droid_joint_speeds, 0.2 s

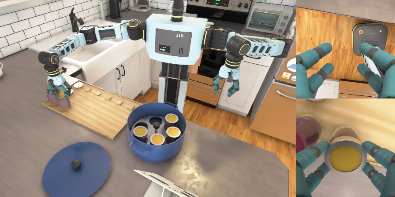R joints 66 75 -66 75 -96 89 85, 468 -525 99, 1 0 -100, -7 100 0, 45, tips 20 -30 130, 19 31 131, -19 32 131, -19 -32 131. L joints 116 86 -98 134 -76 101 -43, 328 300 219, 0 0 -100, -5 -100 0, 38, tips 18 27 131, 19 -27 131, -19 -27 131, -19 27 131. Torso joints 783. Base. Camera 1111 176 754, -74 -23 -64, -30 95 1

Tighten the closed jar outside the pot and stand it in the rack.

[0.00, 0.00, 0.01, 0.02, 0.00, 0.00, 0.02, 0.73, 0.000, 0.000, 0.000, 0.000, 0.000, 0.000, 0.000, 0.000, 0.000, 0.000, 0.000, 0.000, 0.00, 0.02, 0.00, 0.00, -0.01, 0.00, -0.02, 0.66, 0.000, 0.000, 0.000, 0.000, 0.000, 0.000, 0.000, 0.000, 0.000, 0.000, 0.000, 0.000, 0.001, 0.000, 0.000, 0.00]
